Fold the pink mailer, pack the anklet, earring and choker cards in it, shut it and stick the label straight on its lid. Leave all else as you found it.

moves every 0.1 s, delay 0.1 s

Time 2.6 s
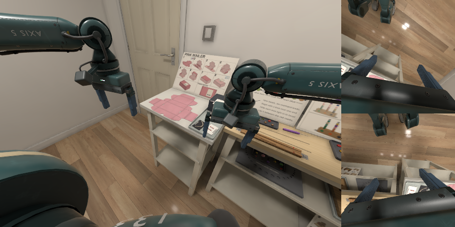C537 R542576313499600500407499537110e601514265 L455558331500600500407500537110e392502290 E522536

hold
R500498500 L500498500
R500491500e500491500 L500491500e500491500
R500483500e500482500 L500483500e500482500
R500477500e500478500 L500477500e500478500
R500474500e500477499 L500474500e501478499
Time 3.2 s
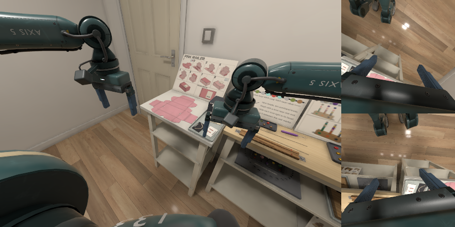C537 R542575313499600500407499537110e601515265 L455558331500600500407500537110e392503290 E522536

R500476500e500479499 L500476500e500479499
R500480500e500480500 L500480500e500480500
R500481500e500480500 L500481500e500480500
R500481500e500481500 L500481500e500480500
R500484500e500482501 L500484500e500481501
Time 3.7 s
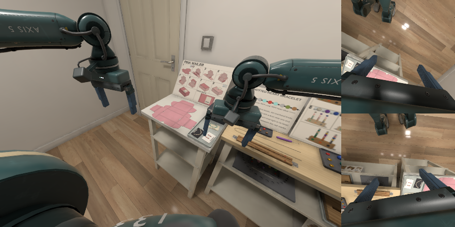C537 R542574313499600500407499537110e601515265 L455556331500600500407500537110e392503289 E522536

R500491500e501486501 L500490500e499486501
R500497500
hold
hold
hold
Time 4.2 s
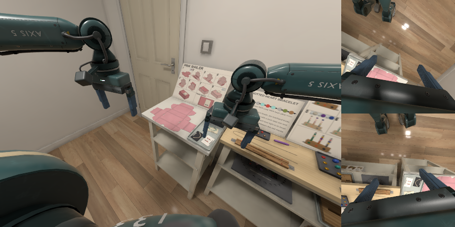C537 R542576313499600500407499537110e601514265 L455558331500600500407500537110e392502290 E522536

hold
L500500500
B501503499
B503506498
B504509497
B506511496
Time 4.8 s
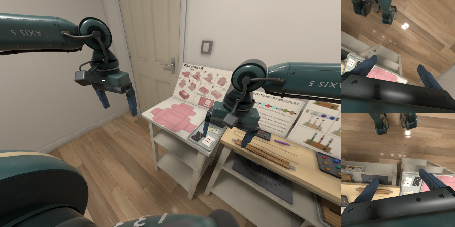C537 R542575313499600500407499537110e601514265 L455558331500600500407500537110e392502289 E522536

B507514494
B508517493
B509519493
B511522492
B512524491
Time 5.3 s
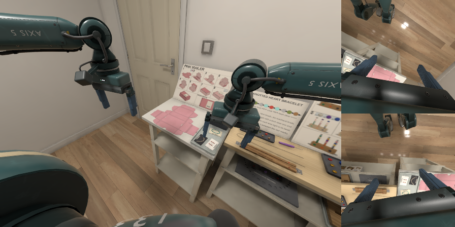C537 R542575313499600500407499537110e601514265 L455558331500600500407500537110e393502288 E522536

B513527490
B514528489
B515530488
B515532487
B516534487
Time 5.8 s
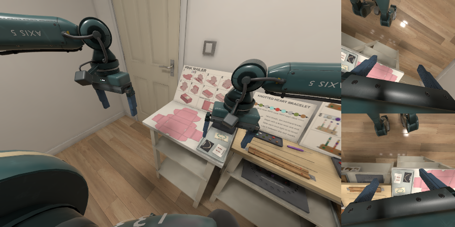C537 R542575313499600500407499537110e602514264 L455558331500600500407500537110e393502288 E522536

B517536487
B518537486
B519537486
B519538485
B519539485
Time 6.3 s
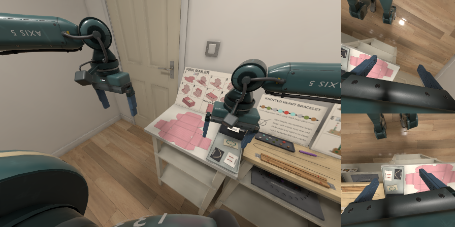C537 R542575313499600500407499537110e602514264 L455558331500600500407500537110e393502287 E522536

B519539485
B519539485
B519539485
B519539485
B519539485
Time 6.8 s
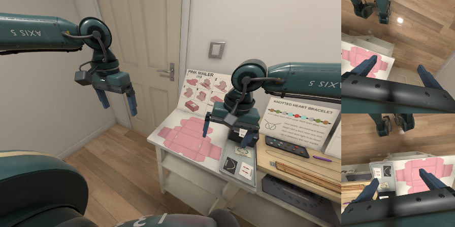C537 R542575313499600500407499537110e602514264 L455558331500600500407500537110e393502287 E522536

B519538485
B519537486
B518536487
B517534487
B516533487
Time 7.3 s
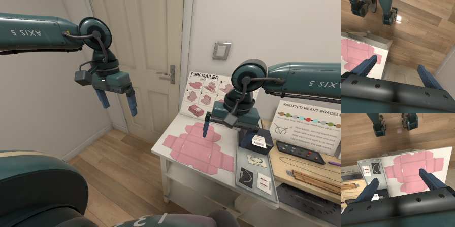C537 R542575313499600500407499537110e602514264 L455558331500600500407500537110e393502287 E522536

B515531488
B514530489
B513528489
B512526490
B512523491
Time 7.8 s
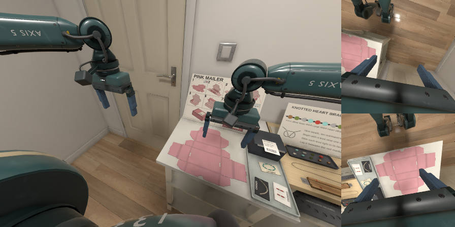C537 R542575313499600500407499537110e602514265 L455558331500600500407500537110e393502288 E522536

B510520492
B509518493
B507516494
B506513495
B505510496
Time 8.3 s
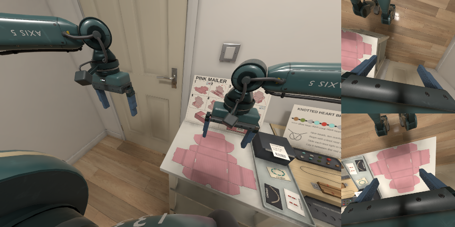C537 R542575313499600500407499537110e601514265 L455558331500600500407500537110e392502289 E522536

B504507497
B502504499
hold
hold
hold
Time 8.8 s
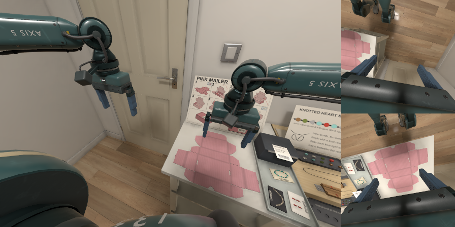C537 R542575313499600500407499537110e601514265 L455558331500600500407500537110e392502290 E522536

hold
hold
E490505
E465516
E437528
E421536
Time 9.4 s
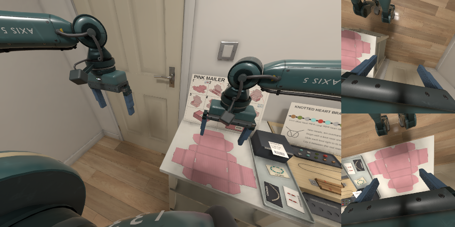C538 R538575315499600500406499533110e599514270 L450558329500600500406500533110e389502285 E519537

E427533
E451522
hold
hold
hold
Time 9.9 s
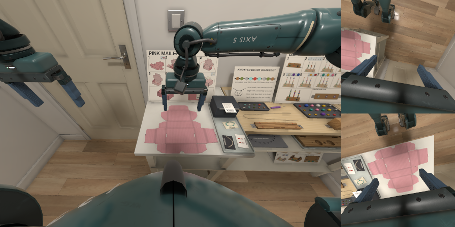C546 R508572325499600500400499501110e580511301 L420554310500600500400500501110e376498248 E500546

hold
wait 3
L499500500500499500500
L497501500500497499500
L493502500501494498500
L490503500502490498500
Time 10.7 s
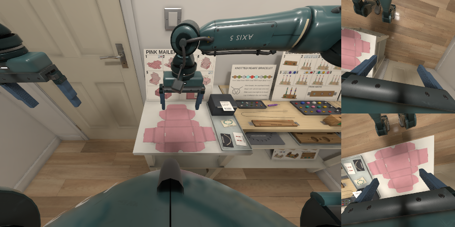C547 R507572325499600500400499500110e579510302 L418555309501600500400501497110e376499247 E500546

L488504500502487497500e494508489
L486507500501485496500e493510488
L485509500501482494500e491515487
L484511500501480493500e489520487
L485513500501478492500e489523487
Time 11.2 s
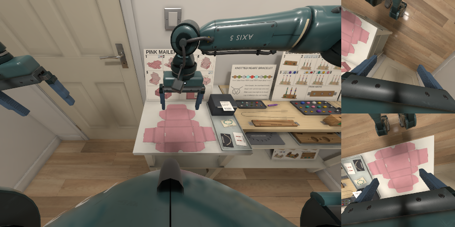C547 R507572325499600500400499500110e579511302 L411558309509599505405510469110e372505241 E500546

L487517501500477492500e490526489
L491521502499477491500e490529491
L495523503497477489500e490534494
L500525504496477488500e492534498
L506528506495478488500e494535502
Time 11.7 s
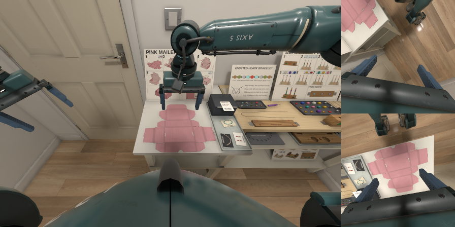C547 R507572325499600500400499500110e579510302 L406569310525597509431524432110e366521236 E500546

L514528508494479488500e495537507
L521528511493481489500
Re500500500 L527527512492483490500e501537519
L533526513491485490500e503530523
L539522514492487492500e506526528
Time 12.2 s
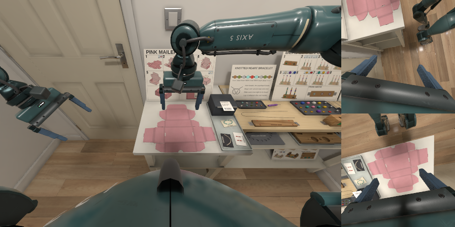C547 R507572325499600500400499500110e579511302 L417584315541591508465524409110e364542241 E500546

L544520513491489494500e509525533
L546517512491490495500e511518535
L547514511491492497500e513513537
L546512508492493500500e515507538
L544510507493494503500e517504538
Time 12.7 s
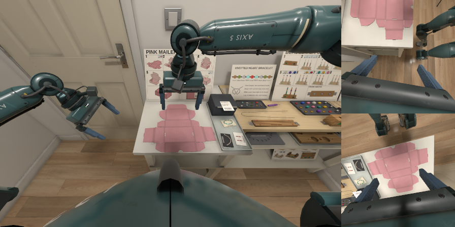C547 R507571325499600500400499500110e579510302 L442593322548588501484510402110e369553259 E500546

L540508505494495504500e518497537
L536508503495495505500e518493534
L532507502496496507500e517489531
L527506501498496508500e518486529
L522505501499496508500e518487525
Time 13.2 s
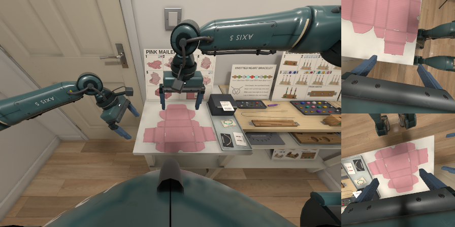C547 R507571325499600500400499500110e579510302 L462598324539592496493499400110e379551279 E500546

L517505501500496508500e516486521
L513505502500496507500e516484519
L510504502501497507500e513485515
L507502502501497506500e510487511
L505502501501497505500e509489509
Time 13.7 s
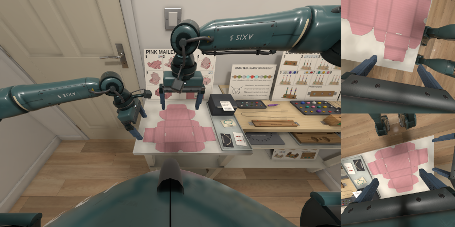C547 R507572325499600500400499500110e579511302 L470601324526597499500499400110e388543290 E500546

L503502501501498504500e506493506
hold
hold
L500501500
hold
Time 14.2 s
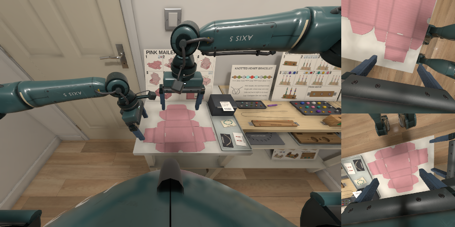C547 R507572325499600500400499500110e579511302 L471601325521598500503500400110e391540293 E500546

hold
hold
R504505497500508501460
R508509495499516502460
R510511494499519503460
R510511494499519503460
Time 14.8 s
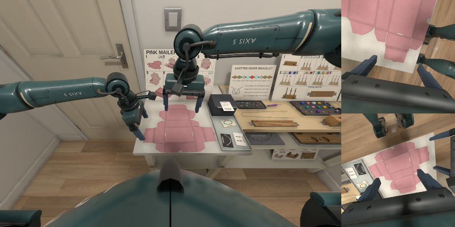C547 R509574324498600500401498512095e581511302 L471602325521598500503500400110e391541293 E500546

R510511493499518502460
R509510493500518502463
R509510494500519503500
R510511494499519503500e513501493
R510511494499518503500
